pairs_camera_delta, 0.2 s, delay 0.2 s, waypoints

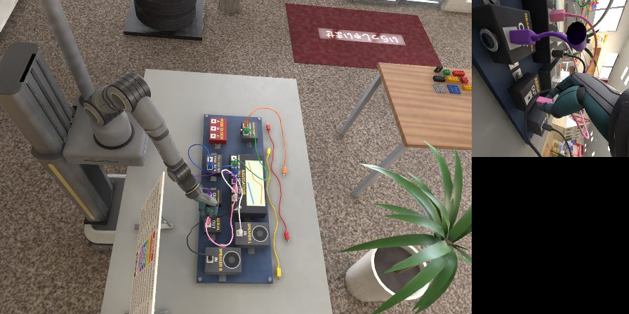R -99 226 1144, -7 95 29, 99 4 10, 1, tips 14 30 104, 13 50 105, 6 38 53. Base. Camera 1184, 11 -51 -85

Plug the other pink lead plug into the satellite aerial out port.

position x=+0 y=+1 z=+2 grip=-1 thumb thumb_x=+2 thumb_y=+26 thumb_z=-12 index index_x=+5 index_y=-24 index_z=-12 middle middle_x=+0 middle_y=-1 middle_z=+1 | base forward=-1 left=-1 turn_left=+0.0
